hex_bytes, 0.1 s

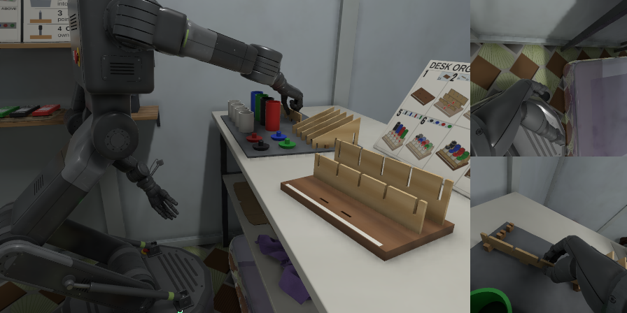R 220 282 1288, 3 96 27, 98 -7 17, 0, tips 15 40 124, 24 55 125, 6 55 125, -10 40 61, -21 40 56. L -261 682 1218, 78 48 -41, 16 -77 -62, 96, tips 15 12 123, 21 -106 124, 4 -106 125, -13 -107 122, -28 -104 102. Base. Camera 1091, 0 34 94, 100 1 0

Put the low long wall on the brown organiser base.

8118037A5800800800FFF800800800800800800800800800800800800800800800800800800800800800000800800800800800800800800800800800800800800800800800800
